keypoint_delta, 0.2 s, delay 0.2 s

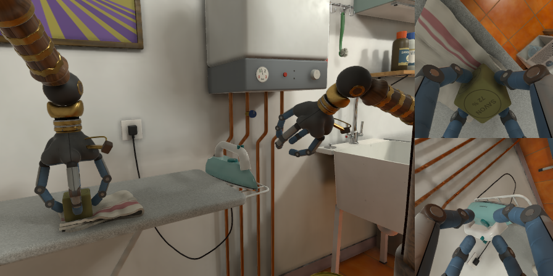R 264 160 871, -42 66 62, -78 9 -62, 50, tips 0 -35 179, 35 0 179, 0 35 179, -35 0 178. L -336 247 622, 0 100 -1, 45 -1 -89, 57, tips 0 37 178, 39 0 178, 0 -39 178, -37 0 178. Camera 1181, -1 15 99, 100 4 0

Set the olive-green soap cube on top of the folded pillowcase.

R500500500503500503496500497t500500499i499500500m500499500r500500500 L500500500502500496498500504t500503500i503500500m500498501r497500501
